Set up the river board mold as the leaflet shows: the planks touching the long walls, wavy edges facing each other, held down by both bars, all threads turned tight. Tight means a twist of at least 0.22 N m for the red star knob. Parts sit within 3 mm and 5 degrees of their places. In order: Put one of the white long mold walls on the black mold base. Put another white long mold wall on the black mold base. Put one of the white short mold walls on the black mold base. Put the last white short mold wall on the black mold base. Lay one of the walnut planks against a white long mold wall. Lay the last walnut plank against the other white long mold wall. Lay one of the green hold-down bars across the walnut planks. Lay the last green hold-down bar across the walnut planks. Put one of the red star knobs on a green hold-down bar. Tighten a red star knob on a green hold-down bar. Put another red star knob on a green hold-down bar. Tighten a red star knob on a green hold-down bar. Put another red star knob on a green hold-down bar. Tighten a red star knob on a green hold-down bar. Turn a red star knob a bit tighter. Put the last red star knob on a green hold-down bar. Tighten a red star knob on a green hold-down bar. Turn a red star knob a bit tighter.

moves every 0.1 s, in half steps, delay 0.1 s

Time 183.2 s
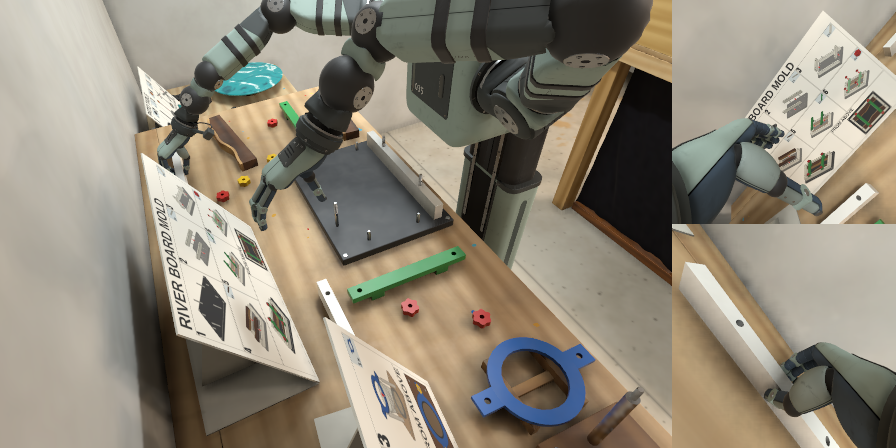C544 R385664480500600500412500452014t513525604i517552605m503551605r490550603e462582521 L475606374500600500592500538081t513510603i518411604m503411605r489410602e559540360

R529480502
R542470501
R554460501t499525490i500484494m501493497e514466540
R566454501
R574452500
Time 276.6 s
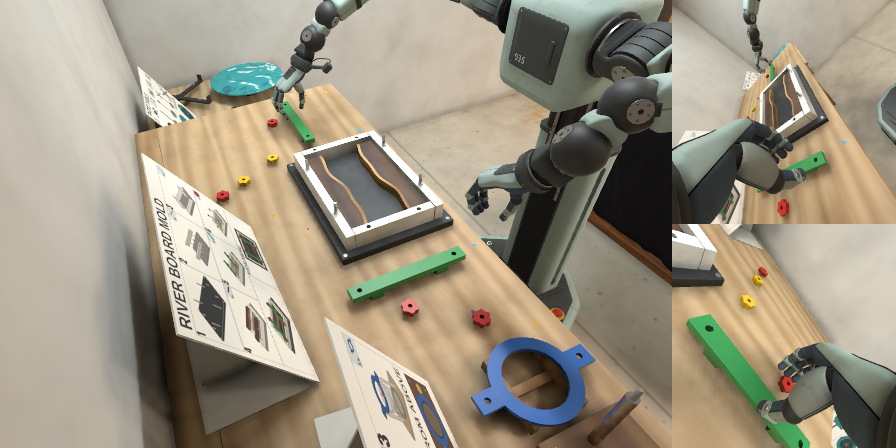C544 R457655539501600500412500452046t513510604i518569605m503569605r489569602e535573577 L559629389499600501568501426026t513480605i518442606m504442606r489441602e642567370

R503498498
hold
hold
R505512497
R508526493
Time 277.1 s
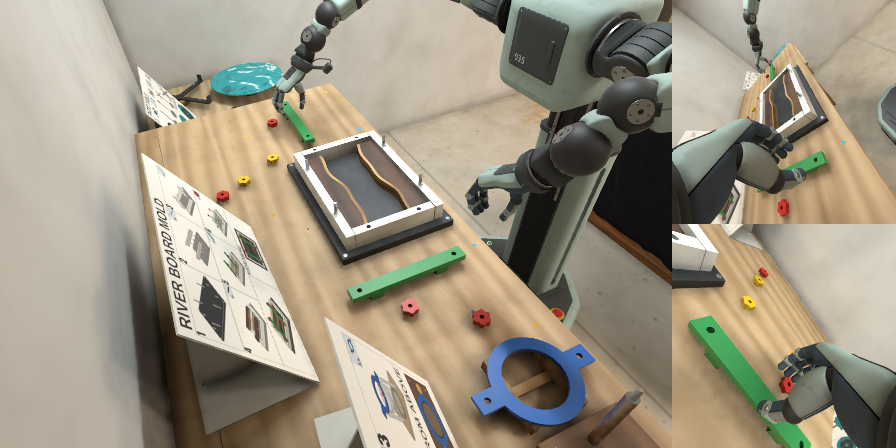C544 R458656538501600500412500452046t513510604i518569605m503569605r489569602e534573577 L559629389499600501568501426026t513480605i518442606m504442606r489441602e642567370

R509536495501500502500
R507536496t500502500i500498500m500498500r500498500
R506530499t500503500m500499500r500497500
R503520501t500510500i500494500m500497500
R503510501t500502500i500498500
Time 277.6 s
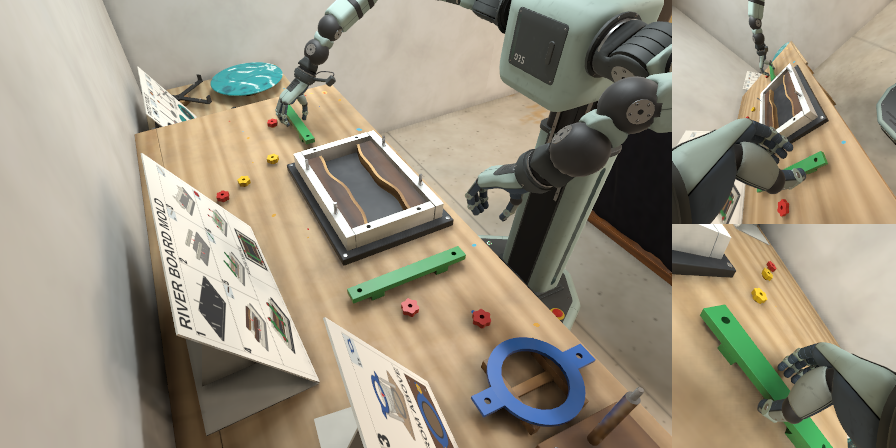C544 R459664537500600500412500452041t513513604i518566605m503568605r489567602e533577576 L559629389499600501568501426026t513480605i518442606m504442606r489441602e642567370

Rt500506500i500496500m500497500
Rt500497500i500501500m500499500
Rt499500500i500499500m500499500r500498500
Rt500503500i500496500m500496500r500495500
Rt500504500m500495500r500495500
Rt500504500i500495500m500495500r500495500
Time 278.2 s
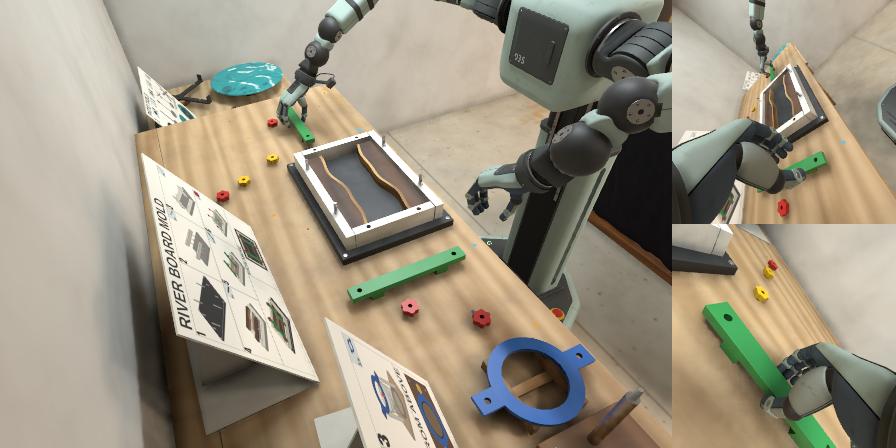C544 R459665537500600500412500452031t513517604i518561605m503562605r489563602e533577576 L559629389499600501568501426026t513480605i518442606m504442606r489441602e642567370

Rt500504500i500495500m500495500r500494500
Rt500504500i500495500m500495500r500494500
Rt500499500i499500500m500495500r500494500
Ri500501500m500495500r500494500
Rt500506499i500496499m500499499
